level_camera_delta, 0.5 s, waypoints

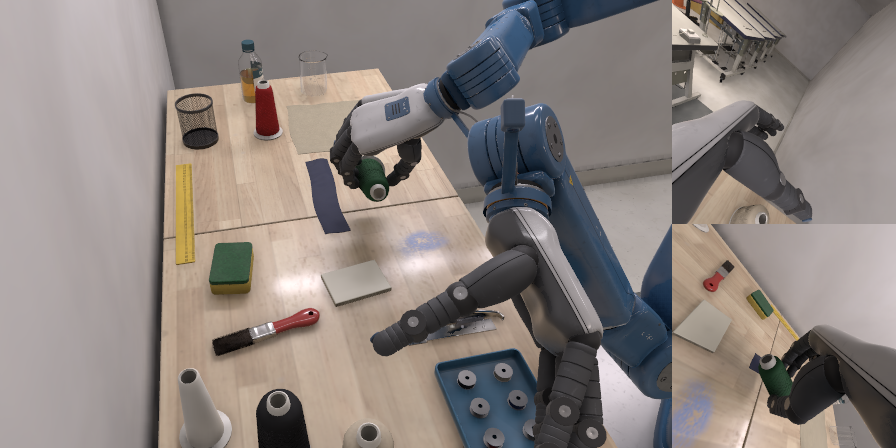R 59 585 811, -11 93 35, -99 -9 -8, 47, tips 22 30 176, 30 98 178, 6 98 178, -17 91 173, -39 125 155. L 104 426 260, -70 38 -61, -71 -21 68, 136, tips 21 15 175, 30 -148 177, 6 -149 178, -18 -150 173, -40 -147 146. Camera 687, -1 65 76, 100 1 0

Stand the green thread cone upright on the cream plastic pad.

R483475428433517505485t500524495i499485496m500491498r500500500l500499500 L500500500t500500500
